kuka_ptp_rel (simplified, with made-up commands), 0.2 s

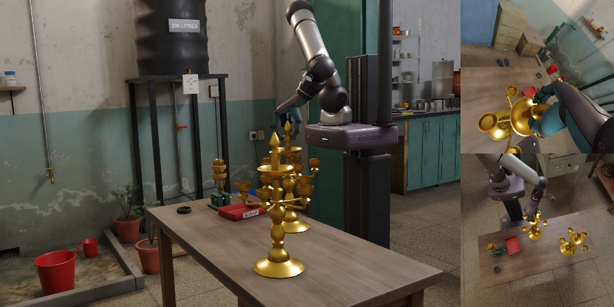R joints -5 25 55 115 120 -73 -48, 383 217 307, 0 1 -100, 74 -68 -1, 31, tips 15 24 124, 24 70 125, 6 70 125, -10 42 57, -22 42 51. Torso joints 736. Base. Camera 1009 1392 462, -34 -93 -15, -94 35 -5

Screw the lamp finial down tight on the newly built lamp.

PTP_REL {A1 12.51, A2 -7.00, A3 5.09, A4 6.57, A5 -4.31, A6 20.74, A7 -19.29}
GRIP(22.4)
SET_thumb({thumb_x 0.0, thumb_y 5.0, thumb_z 0.0})
SET_index({index_x 0.0, index_y -5.1, index_z 0.0})
SET_middle({middle_x 0.0, middle_y -4.1, middle_z 1.0})
SET_ring({ring_x 0.2, ring_y -0.3, ring_z 9.4})
SET_little({little_x 0.6, little_y -2.6, little_z 7.8})
